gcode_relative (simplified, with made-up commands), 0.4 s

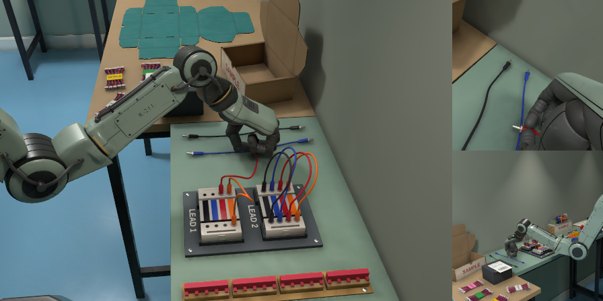R 653 223 6, 0 2 -100, 100 -9 0, 0, tips 22 44 129, 25 66 131, 8 52 89, -13 48 79. Base. Camera 516 -525 633, 8 77 -64, 100 -9 1

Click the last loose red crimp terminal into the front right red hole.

M100 (thumb) 0.4 2.4 -1.1
M100 (index) 0.4 -2.4 -1.5
M100 (middle) 0.1 0.0 -5.5
M100 (ring) 0.1 -0.1 -5.2
